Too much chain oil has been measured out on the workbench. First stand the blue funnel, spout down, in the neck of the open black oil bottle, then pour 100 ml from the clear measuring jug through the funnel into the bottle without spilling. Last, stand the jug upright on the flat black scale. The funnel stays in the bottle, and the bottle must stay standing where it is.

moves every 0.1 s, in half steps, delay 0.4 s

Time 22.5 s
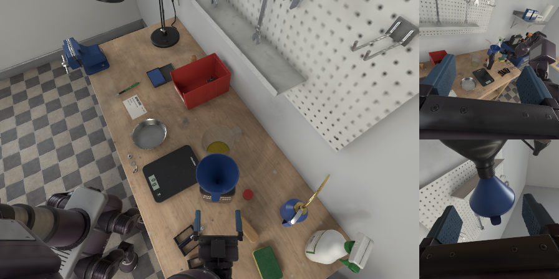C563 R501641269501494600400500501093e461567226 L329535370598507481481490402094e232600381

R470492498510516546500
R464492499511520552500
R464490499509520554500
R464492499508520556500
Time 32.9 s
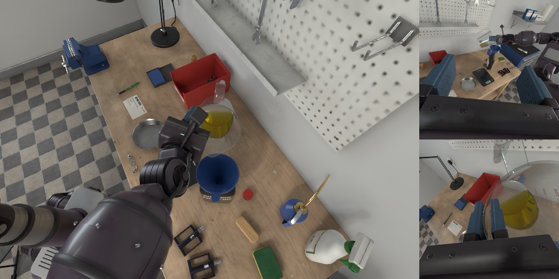C563 R489602319525529592592522468009e443556204 L329535370598507481481490402094e232600381

R499498492514500500500
R499498494512500500500
R499498494510500499500
R501498496506500499500
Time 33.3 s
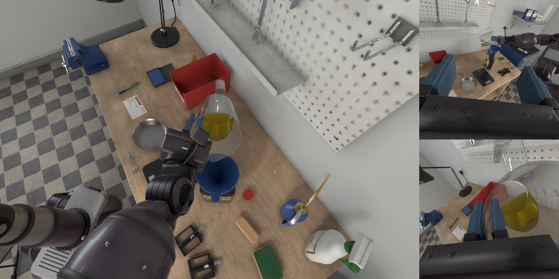C563 R489601314522515596594524475009e442557202 L329535370598507481481490402094e232600381

R500498498504500499500
hold
hold
hold
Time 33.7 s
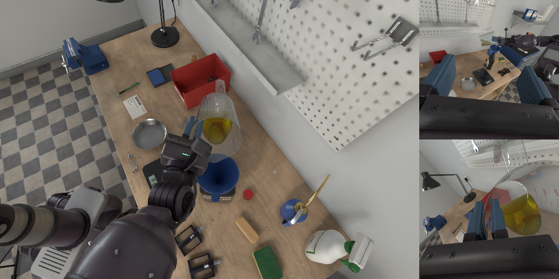C563 R489601313522508597593527476009e442559200 L329535370598507481481490402094e232600381

hold
hold
hold
hold
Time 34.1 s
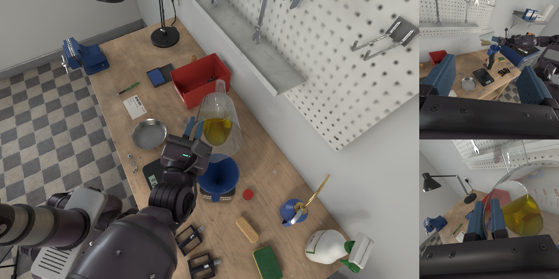C563 R489601313522506597593527477009e442559200 L329535370598507481481490402094e232600381

R503494496506500499500
R505490495512498500500
R503492490516498498500
R502494486518500499500
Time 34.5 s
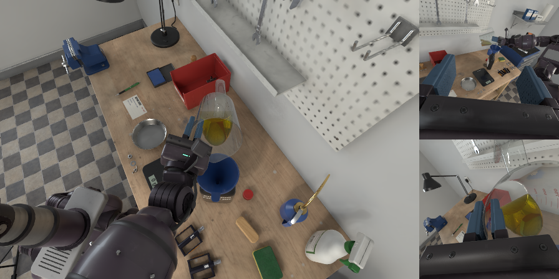C563 R489601313522506597593527477009e442559200 L329535370598507481481490402094e232600381

R500494486518502499500
R499494490514500498500
R499496492510500499500
R501498494508500499500
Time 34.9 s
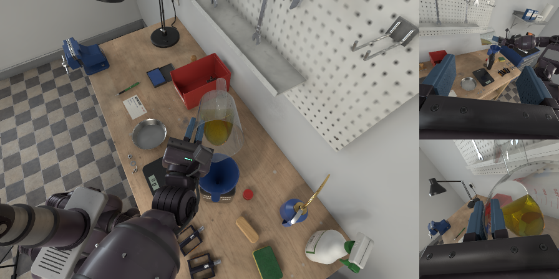C563 R490600312522498598594529480009e442560200 L329535370598507481481490402094e232600381

R499498494508500499500
R499498496508500499500
R501498496506500499500
R500498498
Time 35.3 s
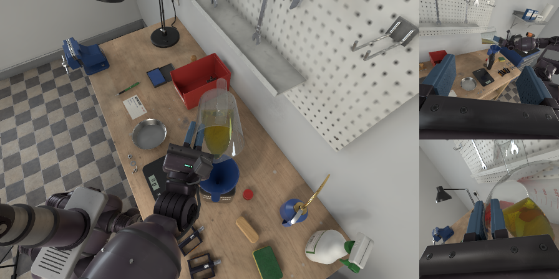C563 R490599309522488597594531482009e442562199 L329535370598507481481490402094e232600381

R500498498502500500500
R498498498504500499500
R498498498504500499500
hold
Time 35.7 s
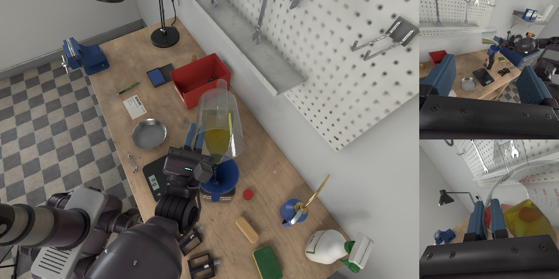C563 R490599308522484596594531484009e443563199 L329535370598507481481490402094e232600381

R500498498504500499500
hold
R500498498504500501500
R500498498
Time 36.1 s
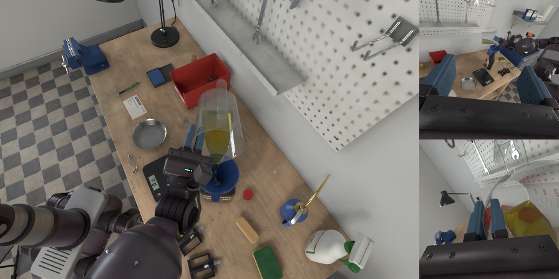C563 R490599308522482596594532484009e443563199 L329535370598507481481490402094e232600381

R498498498504500499500
R498498498
R500498498504500499500
R500498498
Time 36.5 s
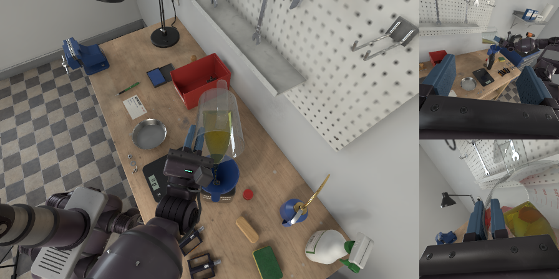C563 R490598308522480596593532485009e443564199 L329535370598507481481490402094e232600381

R500498498504500501500
hold
R498498498504500499500
R498498498
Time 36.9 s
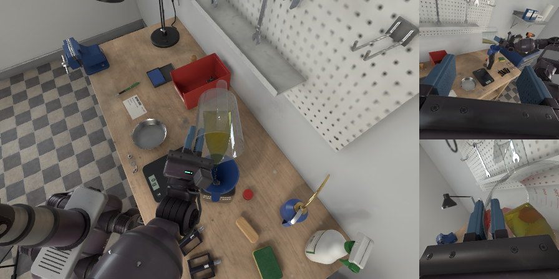C563 R490598307522478595594532486009e443564199 L329535370598507481481490402094e232600381

R500498498504500499500
R501498496
hold
R498498498504500499500
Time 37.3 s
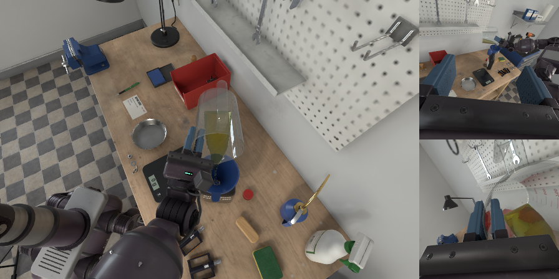C563 R490598307522476595594533486009e443564199 L329535370598507481481490402094e232600381

R498496498
R500498498504500501500
R500498498
hold
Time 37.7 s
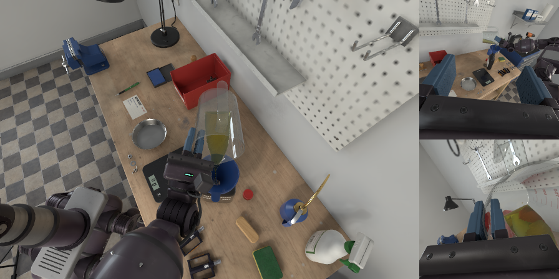C563 R490598306522475594594533487009e443564199 L329535370598507481481490402094e232600381

hold
hold
hold
hold
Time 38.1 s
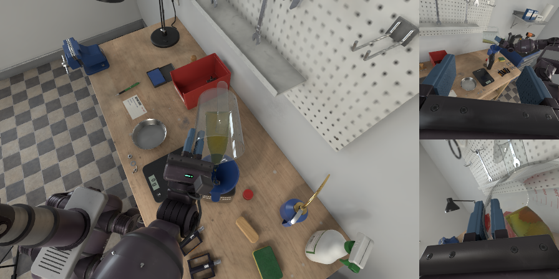C563 R490598306522473594593533487009e443565199 L329535370598507481481490402094e232600381

hold
hold
hold
hold
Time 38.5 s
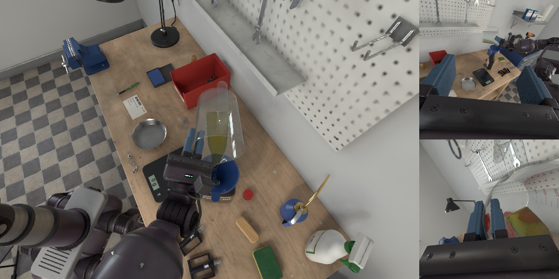C563 R490598306522473594593533487009e443565199 L329535370598507481481490402094e232600381

hold
hold
hold
hold
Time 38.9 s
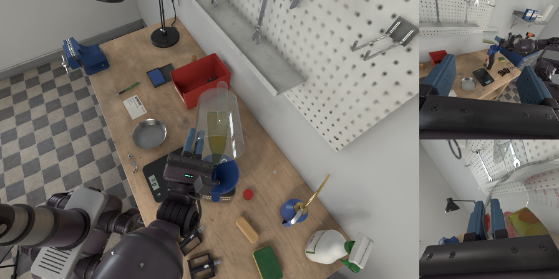C563 R490598306522473594593533487009e443565199 L329535370598507481481490402094e232600381

hold
hold
R499502504496500499500
R501504510488500498500
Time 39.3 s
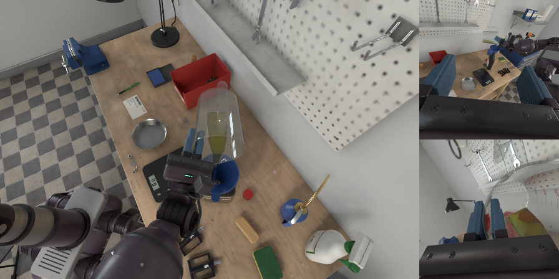C563 R490598306522473594593533487009e443565199 L329535370598507481481490402094e232600381

R499504518480500499500
R499504522474500500500
R499504524470500500500
R501504522468500499500
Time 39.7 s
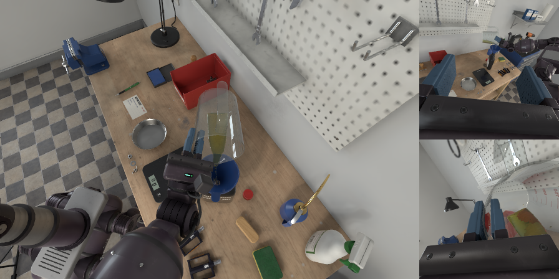C563 R490598306522475594593533486009e443565199 L329535370598507481481490402094e232600381

R501504520470500498500
R499502518476500499500
R500498514482500499500
R499498508488500498500
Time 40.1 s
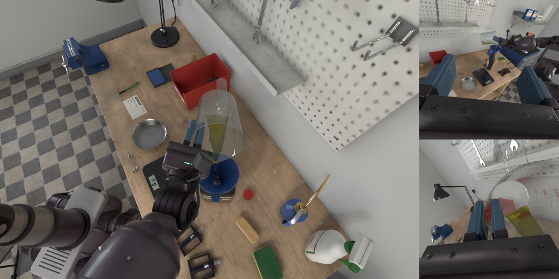C563 R490599311522496597593529480009e442561200 L329535370598507481481490402094e232600381

hold
R500500500500500500500
hold
R500498500
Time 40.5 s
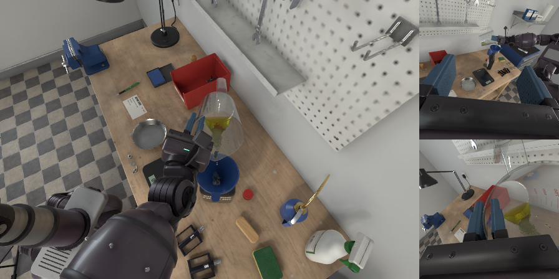C563 R490600315522513597594525475009e442557202 L329535370598507481481490402094e232600381

hold
hold
hold
hold
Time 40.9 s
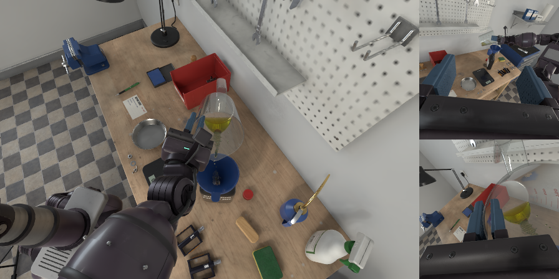C563 R490600315522515596594525475009e442556202 L329535370598507481481490402094e232600381

hold
hold
hold
hold
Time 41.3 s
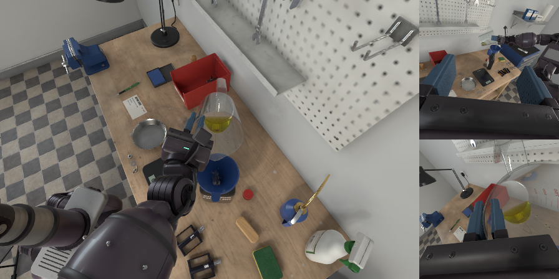C563 R490600315522515596594525475009e442556202 L329535370598507481481490402094e232600381

hold
hold
hold
hold
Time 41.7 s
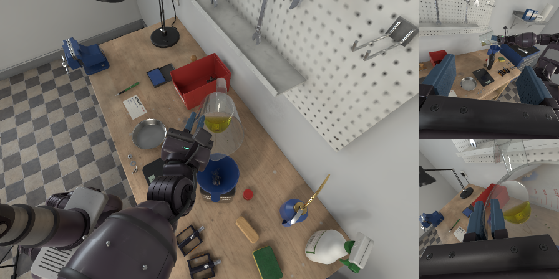C563 R490600315522514596594525475009e442556202 L329535370598507481481490402094e232600381

hold
hold
hold
hold
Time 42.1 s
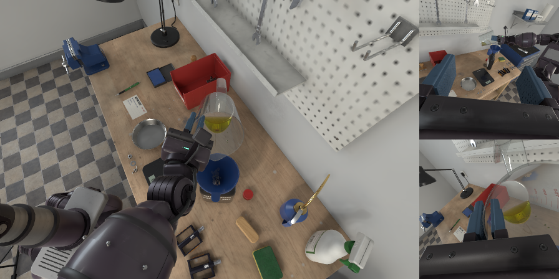C563 R490600315522514596594525475009e442556202 L329535370598507481481490402094e232600381

hold
hold
hold
hold
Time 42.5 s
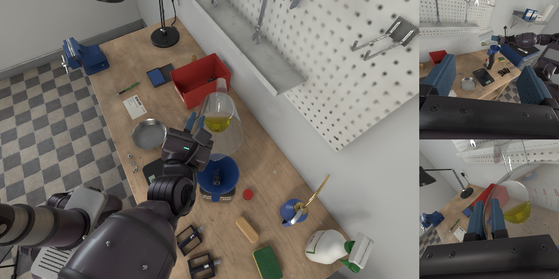C563 R490600315522514596594525475009e442556202 L329535370598507481481490402094e232600381

hold
hold
hold
R499500504496500499500
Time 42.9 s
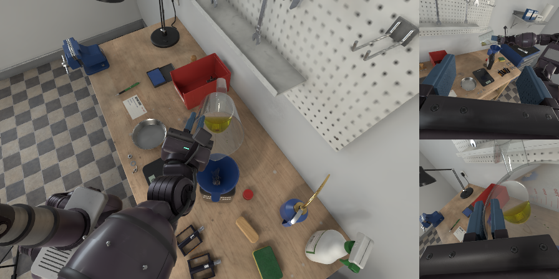C563 R490600315522514596594525475009e442556202 L329535370598507481481490402094e232600381

R497502508490500501500
R492508517484500500500
R484514526478502499500
R477520537470502500500
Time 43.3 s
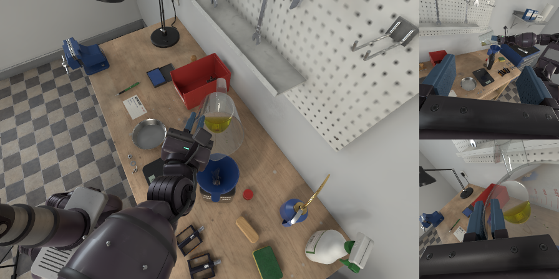C563 R490600315522515596594525475009e442556202 L329535370598507481481490402094e232600381

R472526544467502501500
R469530546467504501500
R468530544468504499500e526496542
R468534540470504500500e528498544
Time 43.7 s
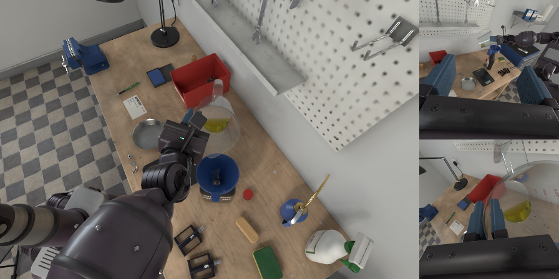C563 R488603319523529593593521470009e443554204 L329535370598507481481490402094e232600381

R468540540471506502500e536516545
R469546536471510504500
R471558530471514504500
R472572524471518504500
